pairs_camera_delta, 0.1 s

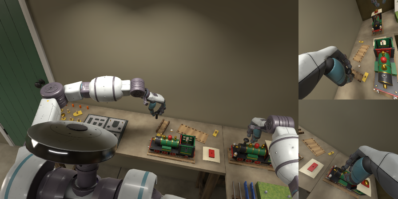R 553 203 1099, 0 77 64, 21 -63 75, 16, tips 21 40 153, 34 76 155, 9 76 155. L 47 82 1292, -1 76 65, -88 30 -36, 22, tips 22 -37 153, 34 -79 155, 9 -80 155. Base. Camera 1115, 1 -77 -64

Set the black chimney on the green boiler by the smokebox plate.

R: position x=+0 y=+0 z=+0 grip=+1 thumb thumb_x=+0 thumb_y=-1 thumb_z=+0 index index_x=+0 index_y=+0 index_z=+0 middle middle_x=+0 middle_y=+0 middle_z=+0 | L: position x=+6 y=+41 z=-46 rotation rx=-0.4 ry=+0.0 rz=+0.1 grip=-15 thumb thumb_x=+1 thumb_y=-14 thumb_z=-4 index index_x=-1 index_y=+6 index_z=-1 middle middle_x=+0 middle_y=+7 middle_z=-2 | base forward=+0 left=+0 turn_left=+0.0
